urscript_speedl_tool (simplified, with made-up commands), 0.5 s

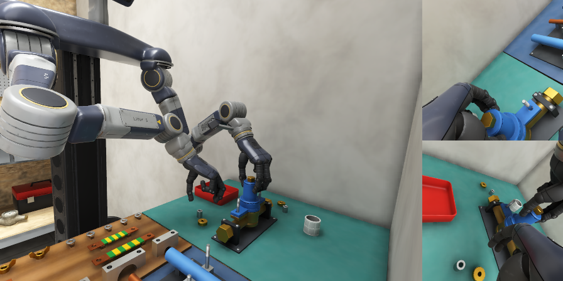R -7 279 631, 0 100 0, 99 0 11, 59, tips 15 10 124, 24 83 126, 7 84 126, -10 41 65, -22 40 58. L 128 226 607, 0 100 0, -62 0 78, 33, tips 16 -21 124, 24 -69 126, 7 -69 125, -10 -40 60, -21 -40 54. Base. Camera 353, 1 16 99, 100 -5 0

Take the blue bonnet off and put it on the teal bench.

right: speedl(in_tool([-0.001, 0.000, 0.000, 0.00, 0.00, 0.00]), a=5)
right: rq_move(99)
right: set_thumb([0.000, 0.000, 0.000])
right: set_index([0.000, 0.000, 0.000])
right: set_middle([0.000, 0.000, 0.000])
right: set_ring([0.000, 0.000, 0.000])
right: set_little([0.001, -0.001, 0.002])
left: speedl(in_tool([0.000, 0.000, -0.101, 0.00, 0.00, 0.00]), a=5)
left: rq_move(206)
left: set_thumb([0.000, 0.000, 0.000])
left: set_index([0.000, 0.000, 0.000])
left: set_middle([0.000, 0.000, 0.000])
left: set_ring([0.000, -0.003, -0.007])
left: set_little([-0.001, -0.003, -0.004])
set_base([0.000, 0.000, 0.000])
